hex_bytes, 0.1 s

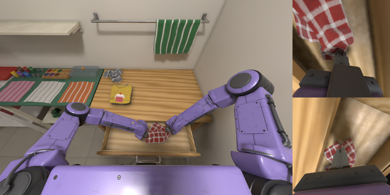R 171 749 250, 0 98 20, 54 17 -82, 2. L -26 809 216, 5 100 5, -53 7 -84, 3. Base. Head 0 54. Camera 1546, 0 81 58, 100 0 0

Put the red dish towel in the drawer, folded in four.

800800800800800800FC9800800800800800800FA3800800800800800
